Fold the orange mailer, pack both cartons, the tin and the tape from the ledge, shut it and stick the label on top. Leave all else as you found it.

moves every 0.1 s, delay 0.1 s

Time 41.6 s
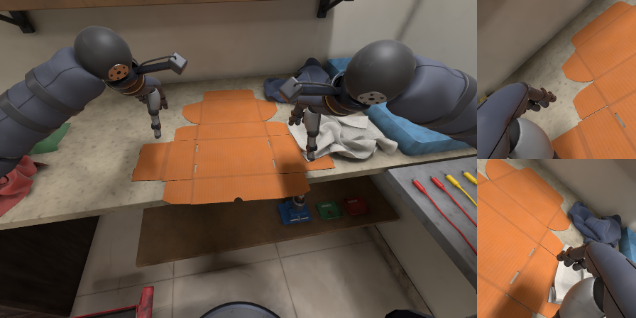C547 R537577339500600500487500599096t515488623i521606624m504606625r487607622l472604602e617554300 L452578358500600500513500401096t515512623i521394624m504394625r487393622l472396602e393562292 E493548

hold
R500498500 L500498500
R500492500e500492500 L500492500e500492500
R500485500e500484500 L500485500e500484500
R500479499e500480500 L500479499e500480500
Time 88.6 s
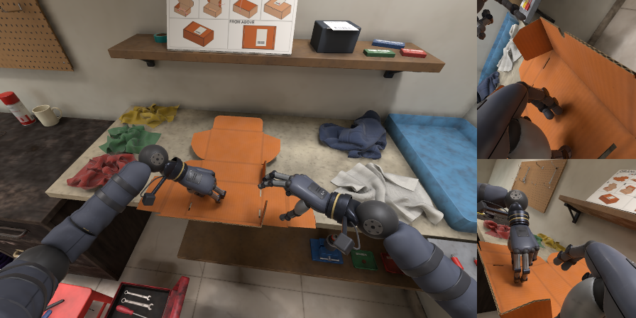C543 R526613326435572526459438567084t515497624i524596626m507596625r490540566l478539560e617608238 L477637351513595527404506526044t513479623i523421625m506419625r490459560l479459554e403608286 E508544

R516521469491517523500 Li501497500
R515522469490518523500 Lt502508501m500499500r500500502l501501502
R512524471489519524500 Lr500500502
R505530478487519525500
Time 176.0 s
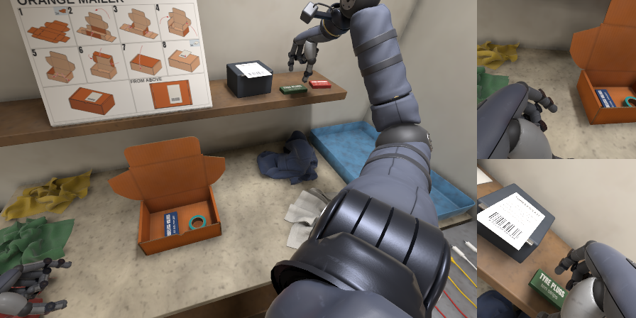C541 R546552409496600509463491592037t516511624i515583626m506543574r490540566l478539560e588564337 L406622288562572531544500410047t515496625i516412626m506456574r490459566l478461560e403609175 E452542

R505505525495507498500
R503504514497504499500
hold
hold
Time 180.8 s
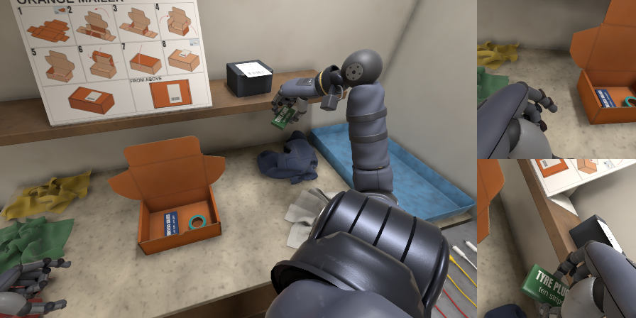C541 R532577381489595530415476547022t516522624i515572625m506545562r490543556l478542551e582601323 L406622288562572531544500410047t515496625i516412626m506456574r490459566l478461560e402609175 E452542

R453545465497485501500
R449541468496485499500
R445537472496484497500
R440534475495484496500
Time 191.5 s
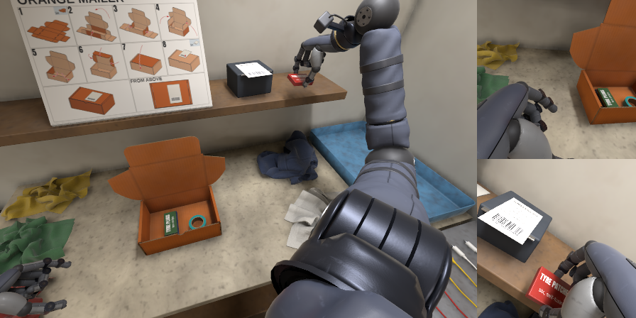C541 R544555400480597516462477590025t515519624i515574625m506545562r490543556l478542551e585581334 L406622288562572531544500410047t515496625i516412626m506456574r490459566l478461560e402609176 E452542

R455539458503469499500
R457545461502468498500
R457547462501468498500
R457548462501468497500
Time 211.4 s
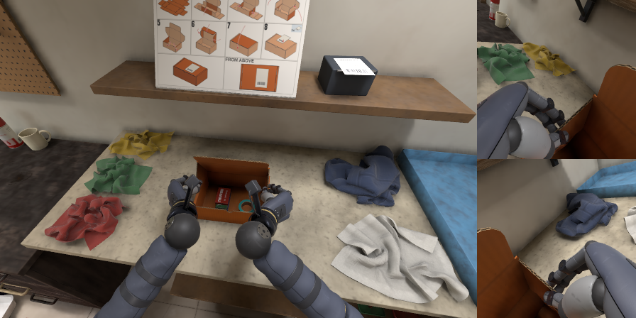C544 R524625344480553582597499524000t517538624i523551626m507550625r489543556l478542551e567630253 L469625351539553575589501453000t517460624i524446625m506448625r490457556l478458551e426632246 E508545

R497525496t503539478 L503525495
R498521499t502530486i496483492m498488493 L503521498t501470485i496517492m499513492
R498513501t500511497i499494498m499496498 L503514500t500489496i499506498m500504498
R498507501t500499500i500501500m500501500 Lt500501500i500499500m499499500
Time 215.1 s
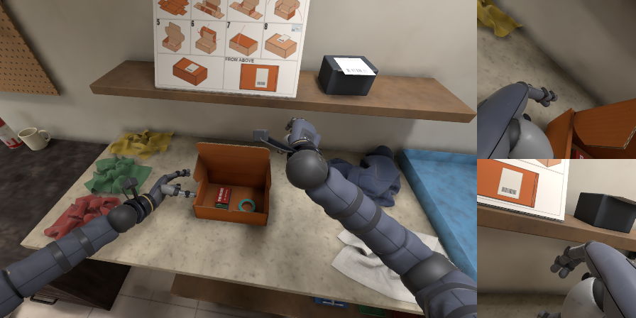C544 R534591365485578561547451574054t515512624i524581625m506581625r490540566l478539559e591604282 L460636360592525530534483408096t515512623i524394624m506394625r490460566l479462559e382601258 E508545

R474485507498490487500 L501502510501508495500
R471487505498489487500 L500502509501507496500
R470488505498489487500 L500502508501507497500
R470488505498489487500 L500502507501507497500
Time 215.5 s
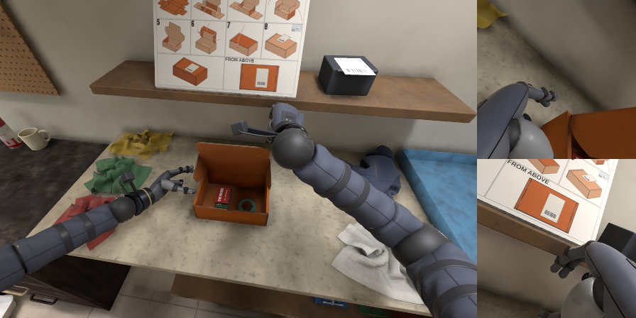C544 R521584369493582556520446582054t515512624i524581625m506581625r490540566l478539559e585594293 L460636365597516517520483404096t515512623i524394624m506394625r490460566l479462559e382595271 E508545

R469489504498490488500e484479518 L500502507500506497500
R468491503498491490500 L501502507500506497500
R467495501499494493500 L501501505501505498500
R468499499500496496500 L500501504501504498500
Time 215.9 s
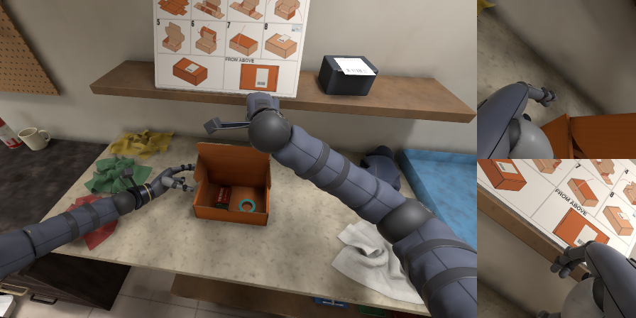C544 R507579370500585553499447585054t515512624i524581625m506581625r490540566l478539559e576586300 L461637367599512507509483402096t515512623i524394624m506394625r490460566l479462559e384593277 E508545

R470502498 L500501504500504498500
R472503498 L501500504500504498500
R475504498500500500500e479497504 L506500502
R477504498e482495504 L511501499
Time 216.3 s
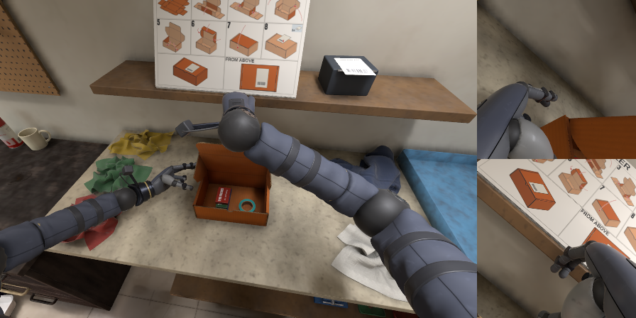C544 R494580370501585553496447585054t515512624i524581625m506581625r490540566l478539559e565585303 L461637369600509502503483401096t515512623i524394624m506394625r490460566l479462559e386594280 E508545

R479503498e486491505 L516500497
R481503498e490487506 L518500497
R484502499e494485506 L517500497
R486502499e494484506 L514500498
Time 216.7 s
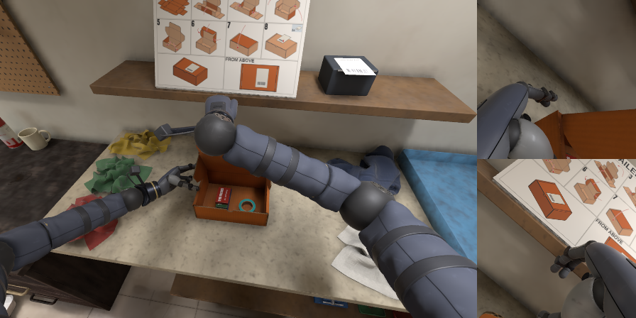C544 R486582369501585553496447585054t515512624i524581625m506581625r490540566l478539559e561582304 L467637368600509502503483401096t515512623i524394624m506394625r490460566l479462559e388595281 E508545

R488501499e493486505 L511500498
R491501499e495491503 L509500498
R495501499
R498500499
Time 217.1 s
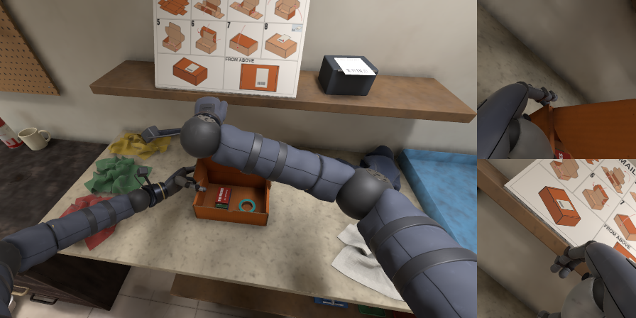C544 R480583369501585553496447585054t515512624i524581625m506581625r490540566l478539559e558576306 L473638367600509502503483401096t515512623i524394624m506394625r490460566l479462559e389597281 E508545

hold
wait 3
R501500500
L501500500
R501499500
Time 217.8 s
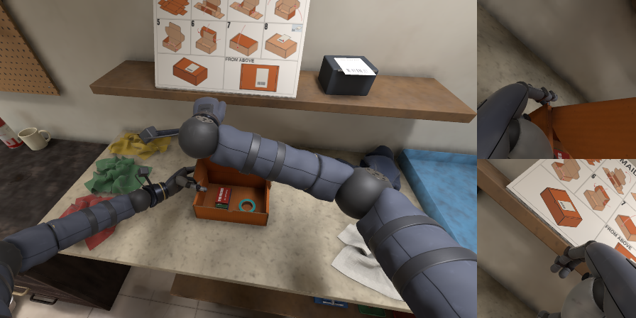C544 R480583369501585553496447585054t515512624i524581625m506581625r490540566l478539559e558576306 L472637367600509502503483401096t515512623i524394624m506394625r490460566l479462559e389597281 E508545

hold
hold
R500500499
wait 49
R500501499e501496501 L502500498
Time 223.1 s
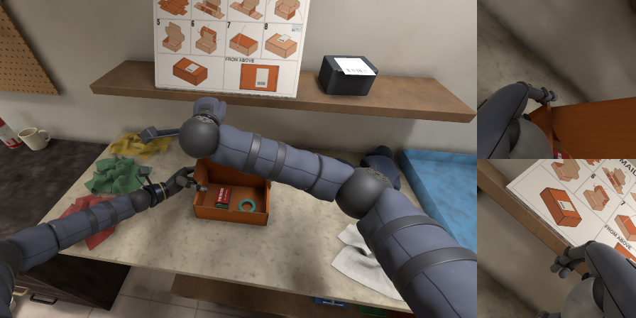C544 R480583369501585553496447585054t515512624i524581625m506581625r490540566l478539559e558576306 L473638367600509502503483401096t515512623i524394624m506394625r490460566l479462559e389597281 E508545

R500502496e502493502 L503501497
R499505485e504490503
R497509476e505486504 L501500499
R497511475e503487503
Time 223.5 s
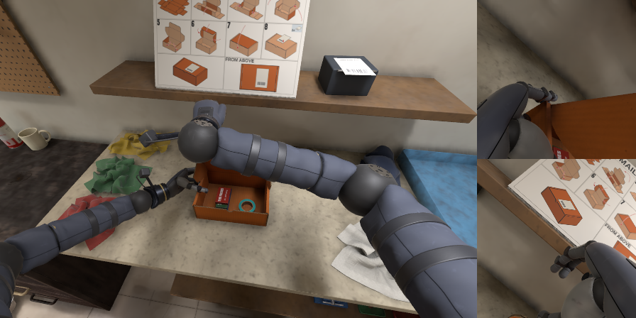C544 R480584366501585553496447585053t515513624i524581625m506581625r490540566l478539559e559573307 L473638367600509502503483401096t515512623i524394624m506394625r490460566l479462559e389598280 E508545

R497513477e501491502
R497516478t501497500e499500500
R497520480t501496501e497509498 Li499501500
R498523483t501494501e497513497
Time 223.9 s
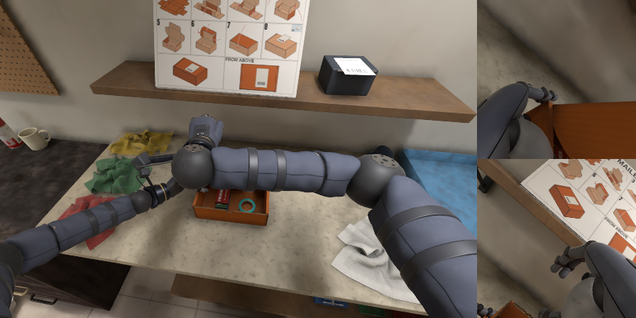C544 R479589355501584554496447584050t514516624i524581625m506581625r490540566l478539559e560570308 L473638367600509502503483401096t515512623i524394624m506394625r490460566l479462559e389598280 E508545

R498523486t501492501e498512497
R498516492t501489500
Rt501488500
Rt501488500
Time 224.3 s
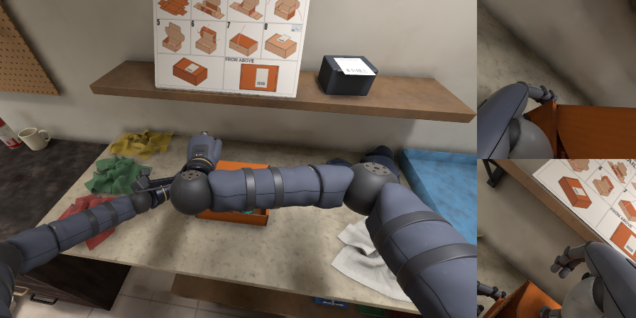C544 R478596349501585553496447584049t515517624i524581625m506581625r490540566l478539559e560574307 L473638367600509502503483401096t515512623i523395624m506394625r490460566l479462559e389598280 E508545

Rt501489500
hold
hold
Lt500499500
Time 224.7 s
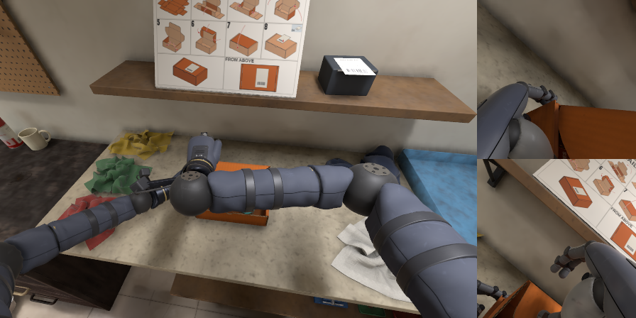C544 R478596349501585553496447585054t515512624i524581625m506581625r490540566l478539559e560574307 L473638367600509502503483401096t515512623i523395624m506394625r490460566l479462559e389598280 E508545

Rt501492500
hold
hold
hold
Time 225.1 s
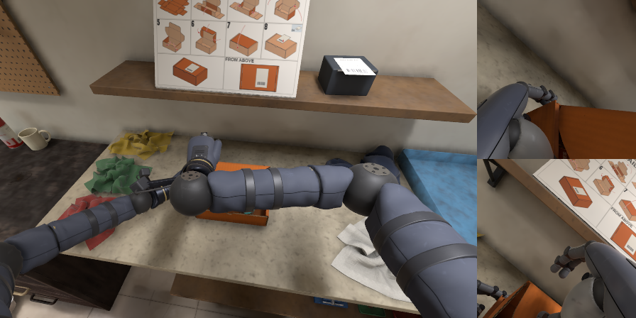C544 R478596349501585553496447585055t515511624i524581625m506581625r490540566l478539559e559574307 L473638367600509502503483401096t516512623i523395624m506394625r490460566l479462559e389598280 E508545

Lt499499500
hold
Lt499499500
Rt500494501 Lt499498500
Lt499497501
hold
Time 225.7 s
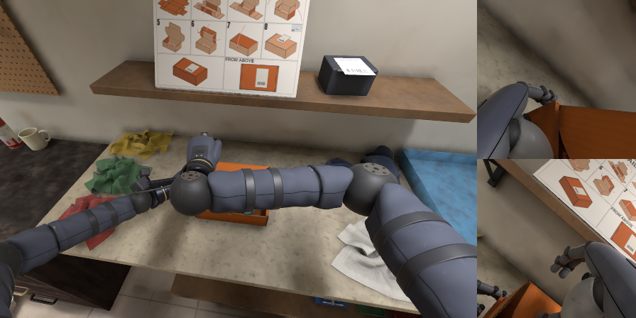C544 R478596349501585553496447585055t515511625i524581625m506581625r490540566l478539559e559574307 L473638367600509502503483401096t515510623i523395624m506394625r490460566l479462559e389598280 E508545

hold
Rt500496500 Lt500503500
Rt500497499
Rt500498499
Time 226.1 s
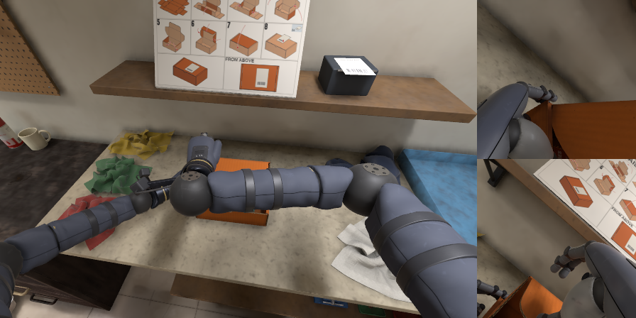C544 R478597349501585553496447585057t515509625i524581625m506581625r490540566l478539559e560574307 L473638366600509502503483401096t514510624i523395624m506394625r490460566l479462559e389598280 E508545

Rt500499499 Lt501501500
hold
Rt500498500
hold
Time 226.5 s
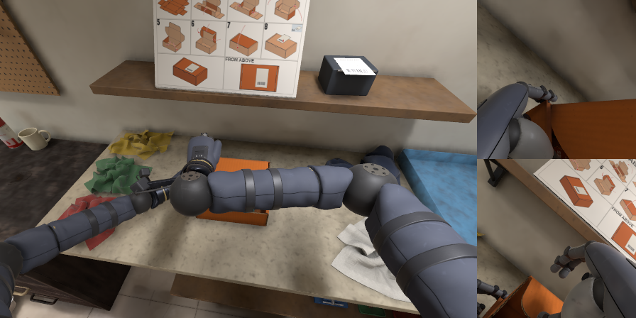C544 R478597349501585553496447585055t515511624i524581625m506581625r490540566l478539559e559574307 L473638366600509502503483401096t515511623i523395624m506394625r490460566l479462559e389598280 E508545

R500499500t501498500
R501490501 L497500500
R504480503500501501500t501501500i500498500m500498500 L494499501
R517471505500501504500t500505500i500497500m500497499 L490499502
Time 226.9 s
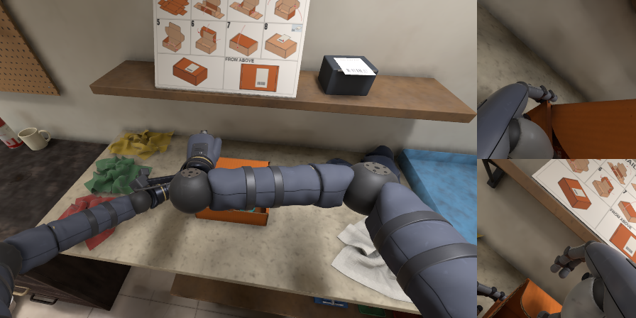C544 R478594350501585553496447585054t515512624i524581625m506581625r490540566l478539559e560573307 L472638366600509502503483401096t515511623i523395624m506394625r490460566l479462559e389598280 E508545

R533468506499501507500t500515499i499493500m500493499r500500498l501501498e535489500 L488498502
R549478506498501511500t499501500i500499500m500499500r500500501l501500500e553498493 L487497503
R560490504498501514500i500502500m500502501r500500501e566509483 L485497503t500497501i500505501m500503500
R564501502498501516500l500500501e571514473 L483496503t500489501i500516501m500512500
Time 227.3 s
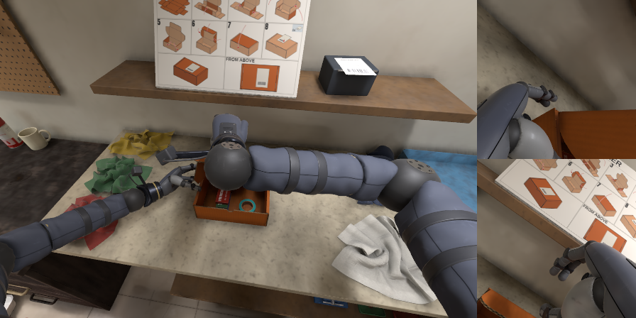C544 R494583352490585551504449586043t515519624i523577626m506577625r490540565l479539559e574570306 L467637368600509502504483401096t515511623i523395624m506394625r490460566l479462559e387595280 E508545

R564506501498501516500 L483494502t500488501m500512500
R564508501497501516500 L485489501501500500500t500488500i500512500m500512500
R563511501497501516500e561511448 L491485500t500490500m500511500
R556523503497501519500e552511444 L496484499501500500500t500496500m500503500l500499500
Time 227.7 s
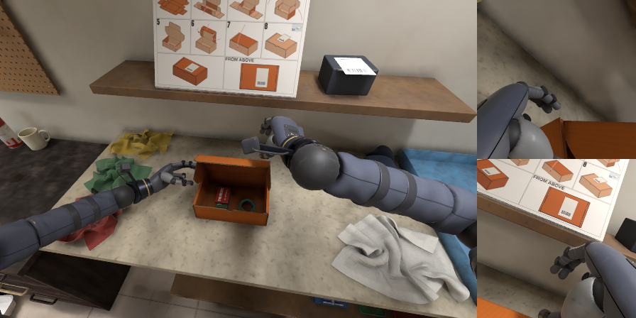C544 R522586353470582548517455588050t514514624i523579625m506579626r490540566l479539559e605577291 L460633368600509502504484401071t515497625i523413625m506409625r490460566l479462559e384592279 E508545

R546537504497502521500 L499485498502500500500t500483499i500510500m500509499r500500498l500499499
R531547505497502521500 L500486499t500497500i500502500m500502500r499500500l500500501
R516551506497501520500 L501488499t501483499i500507500m500510499r500500498l501500499
R503546505497501515500 L503490499t500506500i500495500m500498500r500500501l501500501
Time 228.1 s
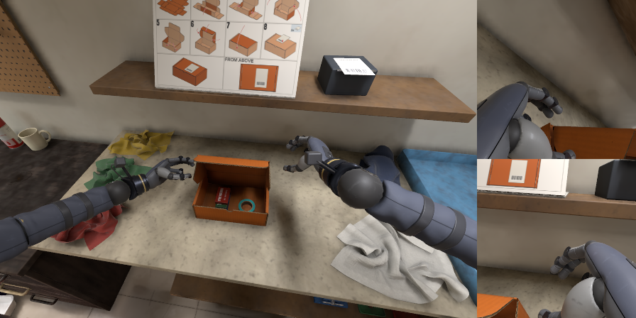C544 R538602355447572545531467589050t514514624i523579625m506579626r490540566l479539559e622585268 L459627368600509502504486401054t515486625i523419625m506416625r490460565l478461559e381588278 E508545

R495538504498501510500e492522491 L504492499
R488527503499501506500e489518499 L505493499l500500501
R486517503 L504495499
R490508502
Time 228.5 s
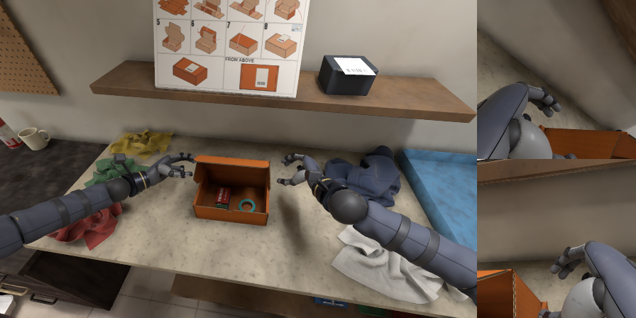C544 R535617356438565544537475590050t514514624i523579625m506579626r490540566l479539559e620595262 L461623368600509502504486401061t515491624i523415626m506415625r490460566l479461560e380586278 E508545

L501499500
hold
hold
R494502499 L508502498
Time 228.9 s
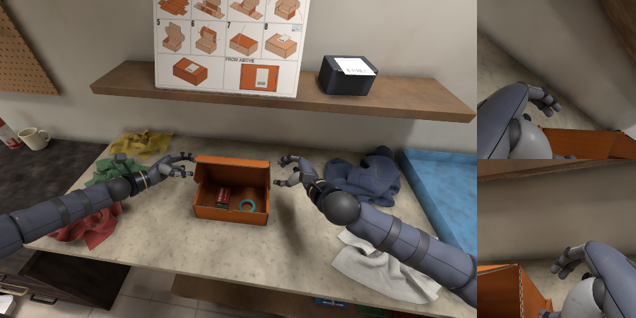C544 R533618356438565544537474589050t514514624i523579625m506579626r490540566l479539559e617597263 L462623368600509502504486401062t515491624i523415625m506414625r490460566l479461560e380586278 E508545

R488503498 L515503496500501500500
R486503499 L515503496
R487501500 L513501497
R488500501t502500501 L512500497
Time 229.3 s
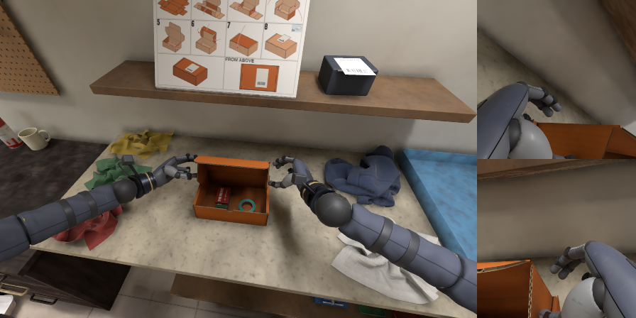C544 R529619356438565544537474589050t514515624i523579625m506579626r490540566l479539559e615599264 L467624366600509501503486401062t515491624i523415625m506414625r490460566l479461560e382588279 E508545

R488500502 L512500499
R489499503t502499501 L512499500
R490498503t502498500 L511499500t500501500
R493499503t503498500 L508499501
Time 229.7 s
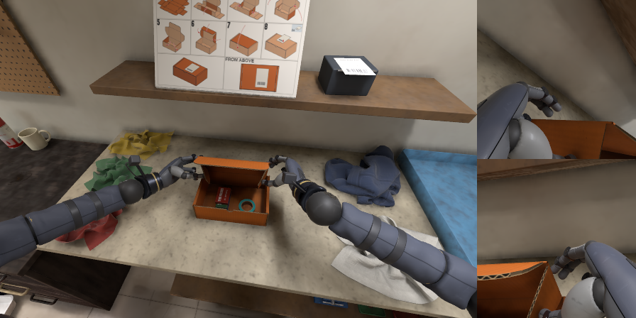C544 R524619357438565544537474589049t514515625i523579625m506579626r490540566l479539559e611601267 L472624366600509501503486401062t515491624i523415625m506414625r490460566l479461560e383590279 E508545

R495500502 L505499501
Lt500501500
R500500500 L500500500
R505500498e505497498 L495500499
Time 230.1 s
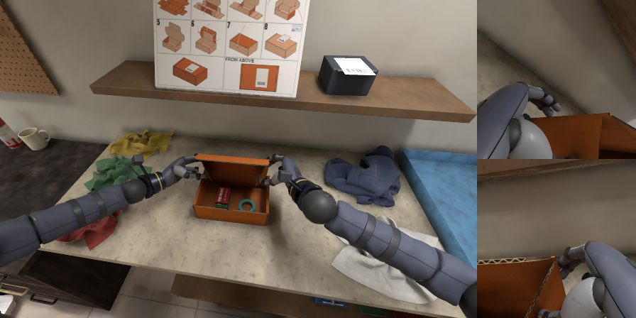C544 R522619358438565544537474589050t515514625i523579625m506579626r490540566l479539559e609602268 L474623366600509501502486401063t515492624i523415625m506414625r490460566l479461560e384590280 E508545

R510501496e509495494 L490501499
R515501496e512494491 L485501500
R518500496e513494489 L482500501t500499500
R517500497t501501499e512494490 L483500502
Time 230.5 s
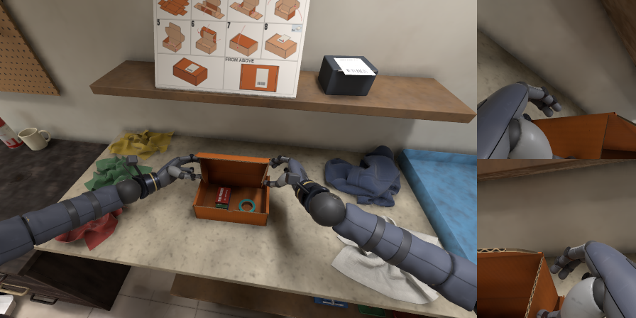C544 R527619356438565544537474589051t516513625i523579625m506579626r490540566l479539559e613600266 L469624366600509501503486401064t515493624i523415625m506414625r490460566l479461560e382589279 E508545

R515500499e510494492 L485500503
R509500500e506496496 L491500502t500498500
Rt500501500
Rt499500500 Lt500499500
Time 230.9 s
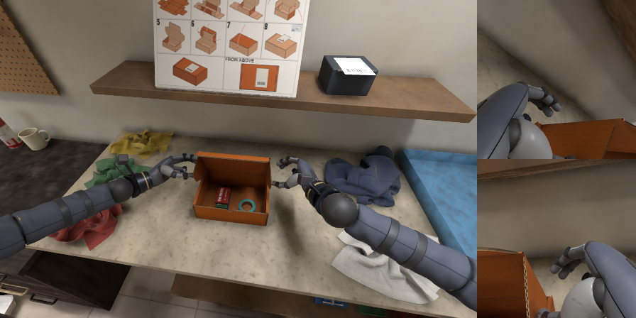C544 R533619356438565544537474589050t517515624i523579625m506579626r490540566l479539559e617598263 L463624367600509501503486401062t515492624i523415625m506414625r490460566l479461560e381587278 E508545

hold
R499499500 L501499500500501500500
R497497503t499499501 L506496503501507500500
R494496505 L511493505501514500500
R493498504 L514496505500517500500t500501500
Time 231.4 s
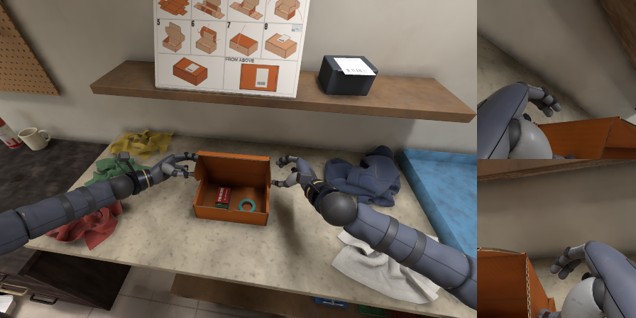C544 R532618357438565544537474589050t514514624i523579625m506579626r490540566l479539559e617598264 L465622367599509494495487401062t515491624i523415625m506414625r490460566l479461560e382586281 E508545

R493500502 L514499503499517500500
R493500500t501500500 L513500500500515500500
R495501499 L510501498501513500500
R497503497 L505502496504507499500
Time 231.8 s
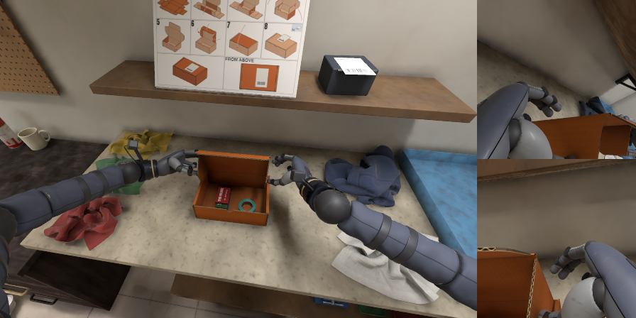C544 R529618357438565544537474589050t514514625i523579625m506579626r490540566l479539559e614599265 L471622367595508470471487405062t515492624i523415625m506414625r490460566l479461560e388584291 E508545

R499505496t502500500 L501503496507502498500
R499506495 L499504495508501497500
R500506495 L499503495507501497500
R500505496t502500500 L499504496506501498500
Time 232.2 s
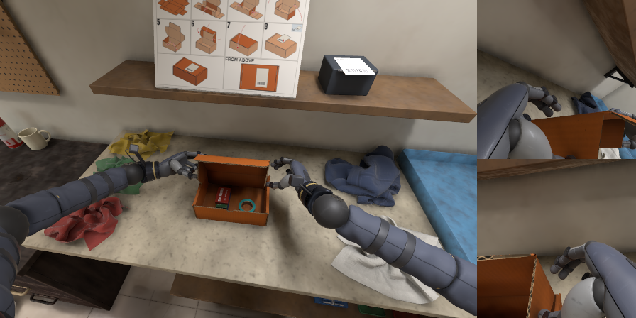C544 R528621355438565544537474589050t515514625i523579625m506579626r490540566l479539559e614601264 L471623365594509466466498406062t515492624i523415625m506414625r490460566l479461560e391588292 E508545

R501505497 L499503497506501498500
hold
hold
hold
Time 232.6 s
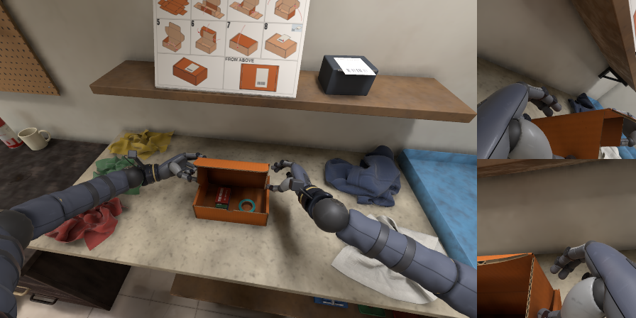C544 R528622354438565544537474589050t516515625i523579625m506579626r490540566l479539559e614601263 L471624364593509465465504406063t515492624i523415625m506414625r490460566l479461560e392589292 E508545

R502501498 L500501500500503500500
R505501496t500497500i500502500m500502500 L499501500500507500500
R512496496 L498501502500511500500
R517488496501500499500t500496500e515485494 L497500504500513500500t500500501m500501501
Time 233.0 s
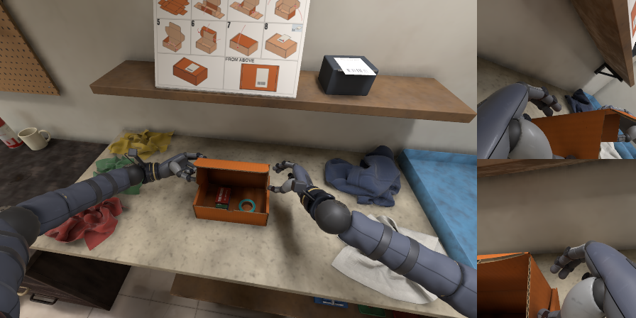C544 R530622353438565544537474589052t516514624i523580625m506580626r490540566l479539559e615601262 L470625364591509458458504409063t515492624i523415625m506414625r490460566l479461560e394589294 E508545

R515475496501499495500e516477501 L499500503500509500500
R508461496502499490500t499500500e513473511 Lt500499500
R496450495503499484500 L499500499m500501500
R483445495503499480500t500501500
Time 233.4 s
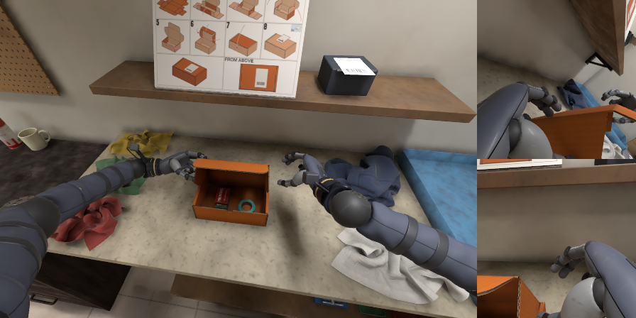C544 R535609352445570546533468589055t515511624i523581625m506581626r490540566l479539559e621592262 L469625365586509449449504414062t515491625i523415625m506414626r490460566l479461560e400590300 E508545

R472447496503498476500e479474550 Lt500501500
R464454498503498474500e465472558 Lm500501499
R453469501504498473500e449476560
R443484503504498473500e436479557
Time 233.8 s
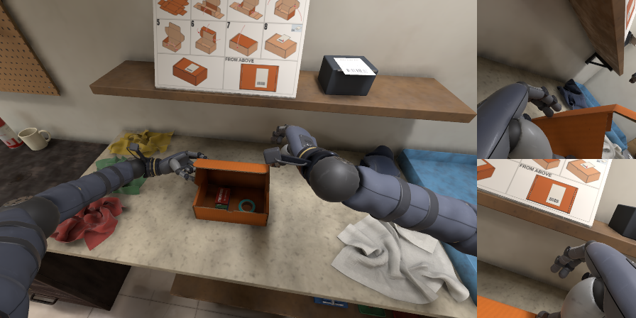C544 R523588350472583549516454587054t515512624i523581625m506581626r490540566l479539559e612581283 L469625365586509449449504414062t515492625i523415625m506415625r490460566l479461560e400590300 E508545

R439495504504499476500e431482547
R441500504504499481500e432486534
R447506503502499489500e443494521
R455509503501499496500e452499512
